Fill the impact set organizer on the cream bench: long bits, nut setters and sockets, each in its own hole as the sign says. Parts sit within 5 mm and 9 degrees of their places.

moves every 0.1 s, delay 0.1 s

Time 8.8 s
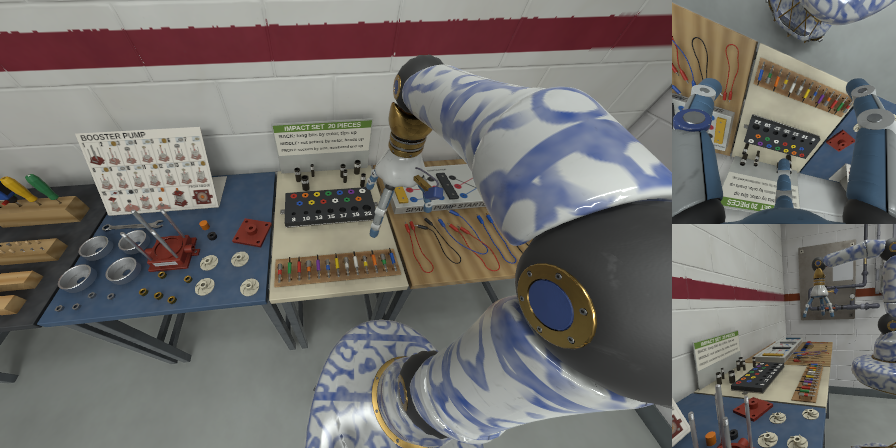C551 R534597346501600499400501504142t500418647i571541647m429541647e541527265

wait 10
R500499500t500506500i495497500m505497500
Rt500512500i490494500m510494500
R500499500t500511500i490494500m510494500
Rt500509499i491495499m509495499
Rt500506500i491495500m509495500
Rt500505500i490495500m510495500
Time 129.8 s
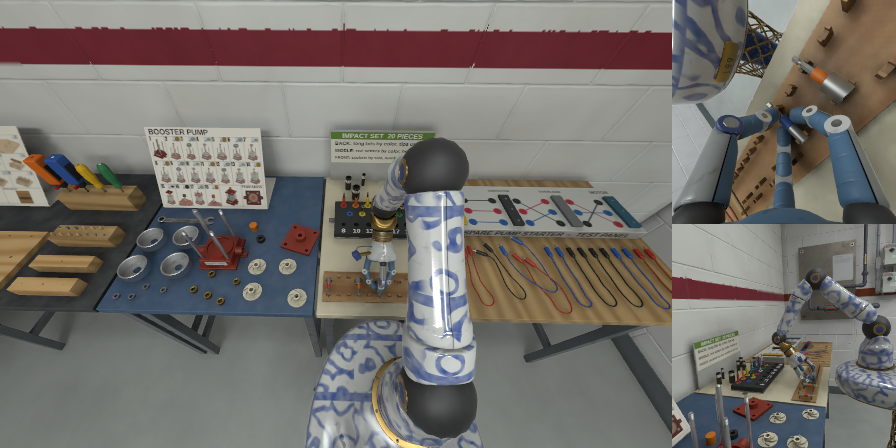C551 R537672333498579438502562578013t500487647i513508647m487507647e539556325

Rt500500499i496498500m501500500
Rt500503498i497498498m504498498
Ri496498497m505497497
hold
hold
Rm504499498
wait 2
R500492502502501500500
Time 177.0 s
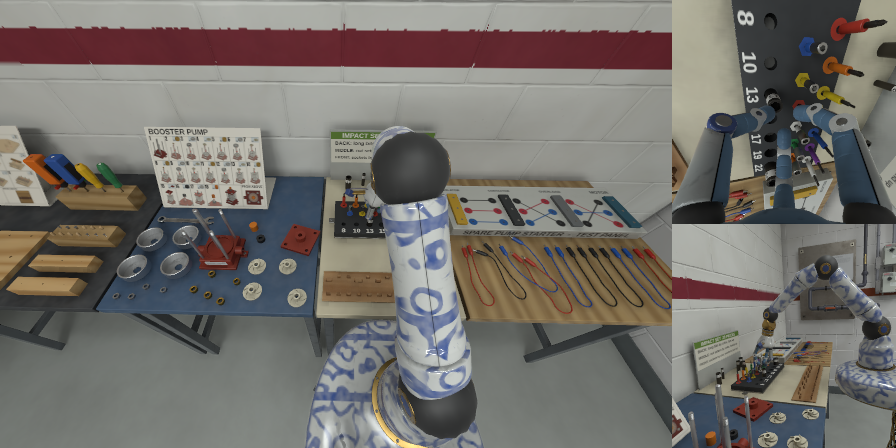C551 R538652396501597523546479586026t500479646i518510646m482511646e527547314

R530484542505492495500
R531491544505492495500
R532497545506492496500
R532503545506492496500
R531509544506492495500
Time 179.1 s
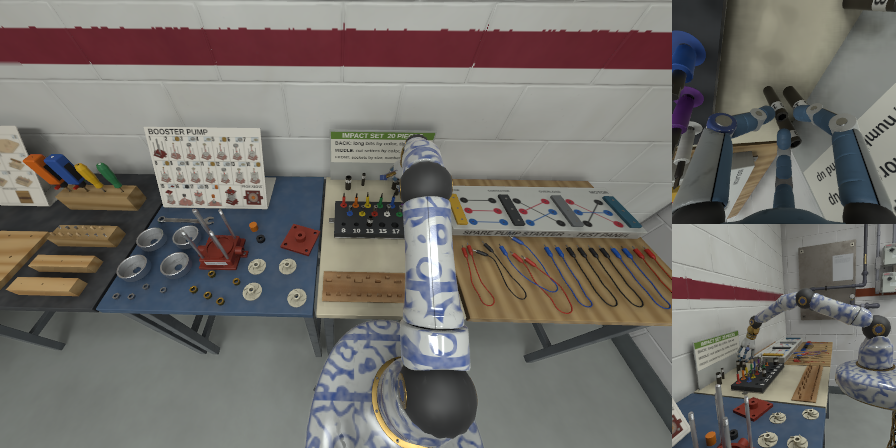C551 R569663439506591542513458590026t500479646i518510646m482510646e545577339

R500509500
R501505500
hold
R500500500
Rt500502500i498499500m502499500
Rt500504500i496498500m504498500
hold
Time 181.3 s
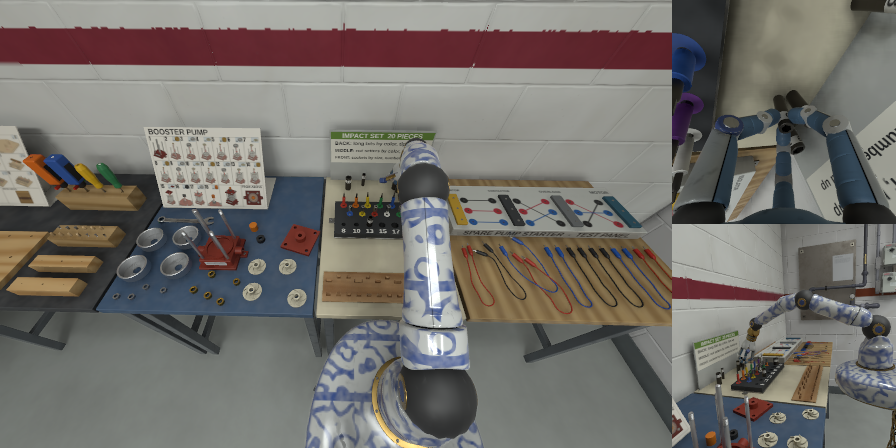C551 R569663438506591541513458590012t500487645i513507646m488506646e545577339

R488455487498496500500
R481455480497495499500
R475459475497496499500
R470465470497496500500
R467471466496495500500
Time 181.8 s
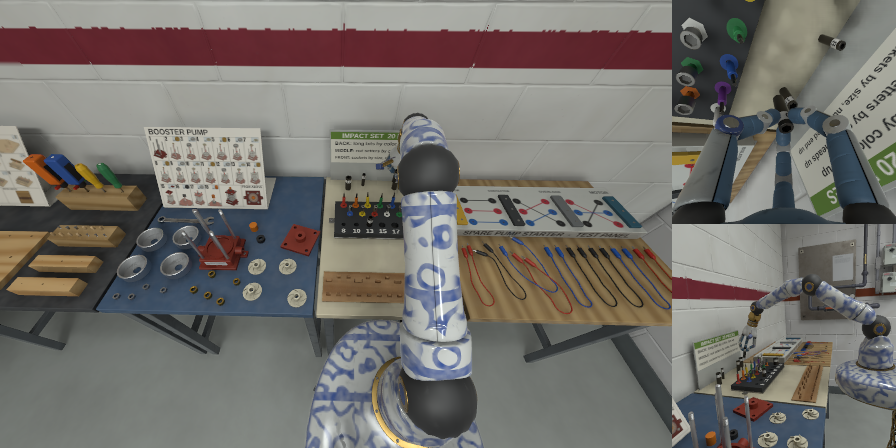C551 R557639427504592538505462592012t500487645i513507646m488506646e538558327

R465480463496495500500
R462488461496496500500
R461497460496496500500t500508496i486495493m514495492
R462505461497495500500
R464516463497495500500
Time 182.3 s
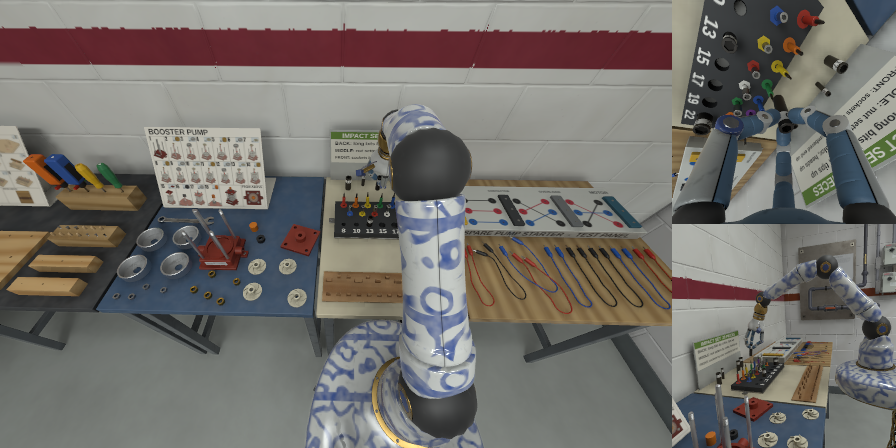C551 R537634407501594534497467594012t500487645i513507646m488507646e530543311

R467525466496496499500
R472535472496496499500
R478540478497496500500
R487538487497497500500
R495530495498497500500
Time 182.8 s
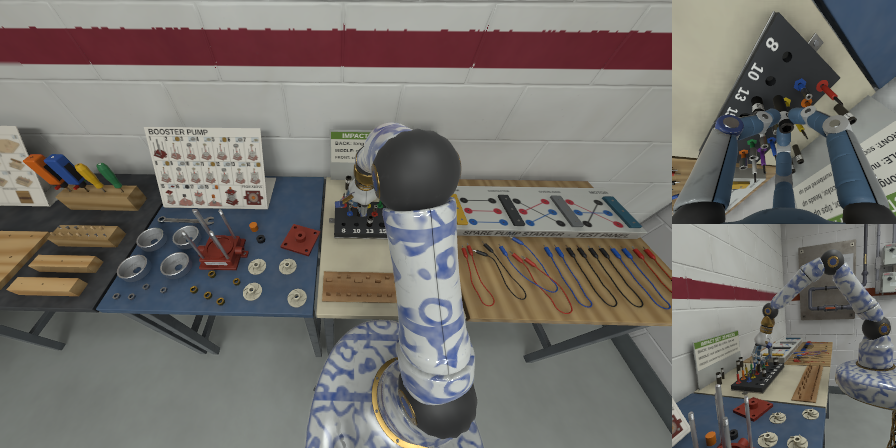C551 R524652393500596528490472595012t500487645i513507646m488507646e525544310

R499517498
hold
hold
hold
hold
R500501501496500500500
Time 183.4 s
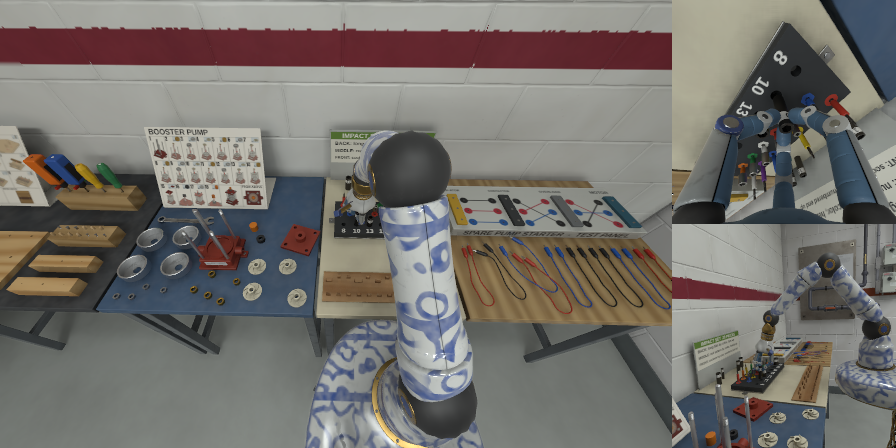C551 R524657393499596528488472595012t500487645i513507646m488507646e525545311

R500503502493500501500e496508509
R500504502
R500503500
R500503499
R500505500
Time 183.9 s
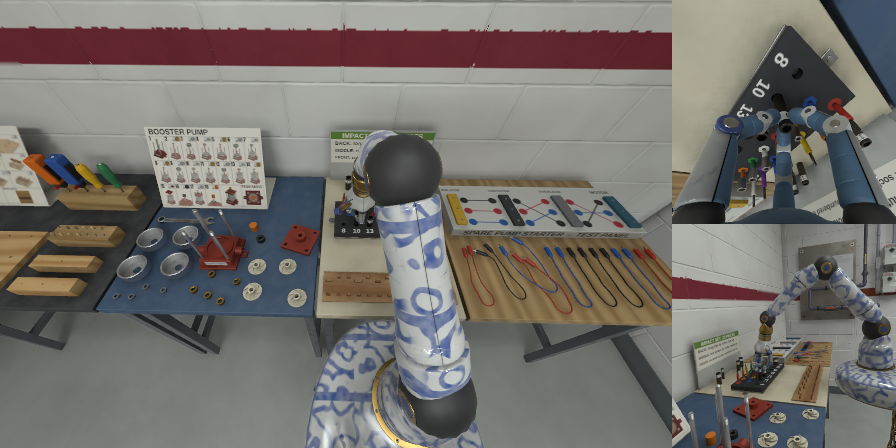C551 R523658393498598522488478597012t500487645i513507646m488507646e524548314

hold
hold
Ri486496493m515495492
hold
hold
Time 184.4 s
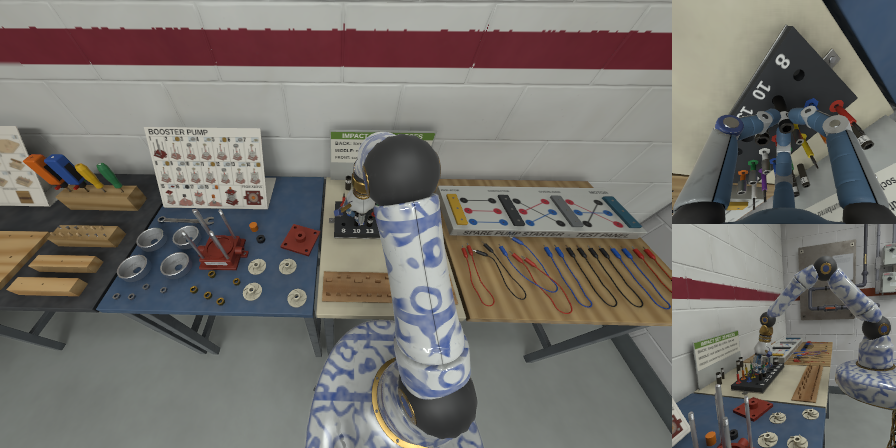C551 R523660393498598522488478597012t500487645i512507646m488507646e524548315

R500504499
R500508499
R500509500
R500508500t500505497i489496495m511496494
R500505500t500502499i496499498m504499498
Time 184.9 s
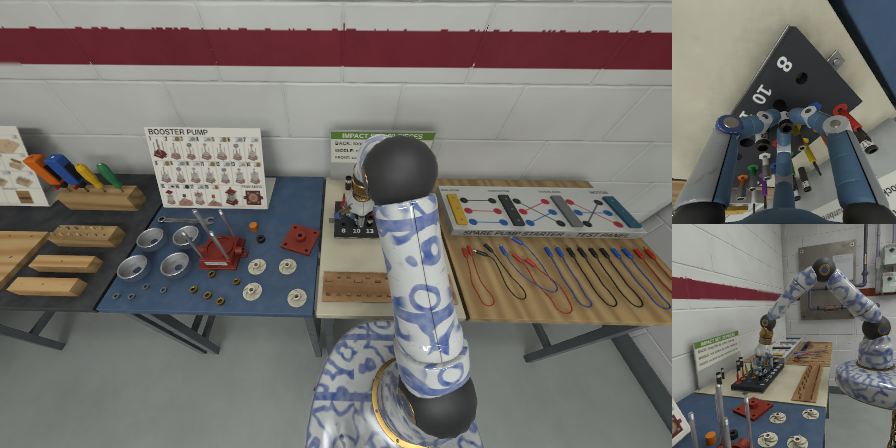C551 R523663393499598522488478597012t500487645i513507646m488507646e524549316

R501502500t500499500i501500500m499500500
Rt500499500i501501500m499501500
R500500500t500498500i501501500m499501500
Rt500498500i501501500m499501500
hold
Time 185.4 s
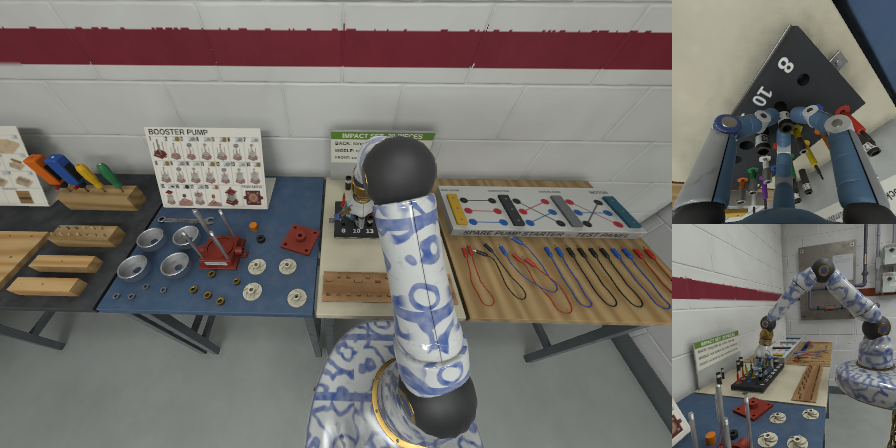C551 R523664393498598522488478597017t500485645i514509646m486508646e524550317

hold
R500487499t500499500
R500474501t500498501i501500500m499501500
R499465512503500500500t500498501
R497464527506500501500t500496501i503502500m497502500
